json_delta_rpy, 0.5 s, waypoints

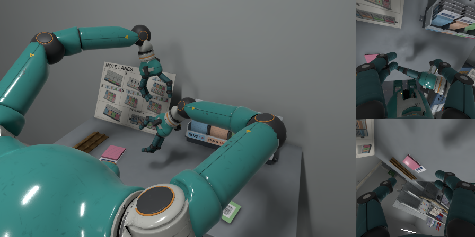R 453 75 125, -12 72 -69, -65 -58 -49, 82, tips 0 -50 145, 12 49 147, -12 49 147. L 571 70 256, 2 -24 -97, 11 -96 24, 78, tips 0 48 145, 12 -47 147, -12 -47 147. Base. Camera -161 -363 690, 76 36 -54, 43 -90 -1

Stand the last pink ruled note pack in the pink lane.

{"right": {"position": {"x": -31.1, "y": 91.4, "z": -23.7}, "rotation": {"roll": -29.8, "pitch": -7.5, "yaw": 31.0}, "thumb": {"thumb_x": 0.0, "thumb_y": -0.2, "thumb_z": 0.0}, "index": {"index_x": 0.0, "index_y": 0.3, "index_z": 0.0}}, "left": {"position": {"x": -11.7, "y": 37.7, "z": 15.1}, "rotation": {"roll": 13.9, "pitch": 1.0, "yaw": -7.1}, "grip": 0.61, "thumb": {"thumb_x": 0.0, "thumb_y": -0.2, "thumb_z": 0.0}, "index": {"index_x": 0.0, "index_y": 0.1, "index_z": 0.0}, "middle": {"middle_x": 0.0, "middle_y": 0.1, "middle_z": 0.0}}, "base": {"forward": -0.3, "left": 0.1, "turn_left": 0.0}}
